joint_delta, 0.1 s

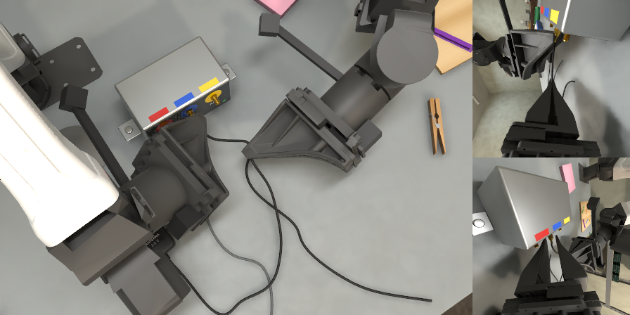R joints 5 13 131 51 33 -9, 234 -145 45, -21 82 -53, 1 54 84, 17. L joints 43 29 135 -54 54 75, 297 -104 46, 16 -95 -27, 2 27 -96, 0. Camera 459 -214 647, -26 14 -96, 54 84 -2

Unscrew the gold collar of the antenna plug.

R546451490497600604500
